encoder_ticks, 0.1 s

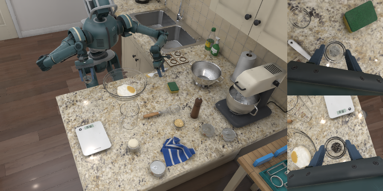R joints 78 66 -47 121 -106 107 58, 447 -325 226, 49 -12 -86, -24 -97 1, 57. L joints 73 48 -69 106 -120 98 81, 515 255 66, 32 17 -93, 50 -87 1, 57. Torso joints 400. Base. Camera 1566 -745 1240, -56 44 -70, 58 81 5
2939,2795,1518,3426,838,3269,2713,57,2874,2597,1267,3250,683,3158,2970,57,400,0,0,2048

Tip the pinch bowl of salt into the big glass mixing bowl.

2939,2796,1518,3427,839,3268,2713,48,2935,2484,1295,3099,740,3227,3009,47,400,0,0,2048
